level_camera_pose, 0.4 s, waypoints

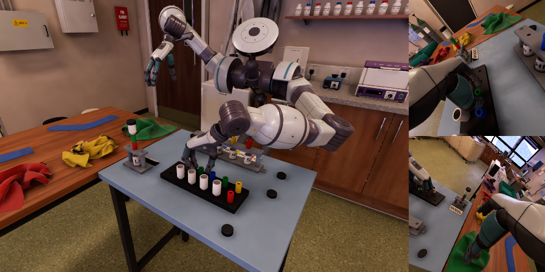R -189 223 1037, 0 100 0, -59 0 -81, 119, tips 21 -14 152, 30 130 154, 6 130 155. L -8 465 676, 0 100 1, 93 0 -36, 32, tips 22 -32 153, 34 -84 155, 9 -84 155. Camera 1374, 0 45 90, 100 -1 0
R453556509500600500441500419119t500500500i500500500m500500500 L498616419500600501593500464032t500500500i500500500m500500500

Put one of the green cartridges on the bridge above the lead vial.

L498618419500600500594500465032
